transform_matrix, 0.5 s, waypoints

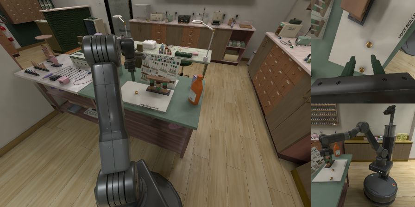R 632 -303 142, -1 0 -100, -93 36 0, 40. Base. Head -32 43. Camera -97 -45 594, 62 -38 -68, -52 -85 0
matrix: -0.356 -0.934 -0.005 0.632 -0.934 0.356 -0.003 -0.303 0.005 0.004 -1.000 0.142; gripper: 0.040
base: 0.000 0.000 0.000
head: -0.550 0.750

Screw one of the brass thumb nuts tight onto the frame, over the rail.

matrix: -0.053 -0.999 0.001 0.690 -0.999 0.053 0.003 -0.200 -0.003 -0.001 -1.000 0.066
head: -0.548 0.751
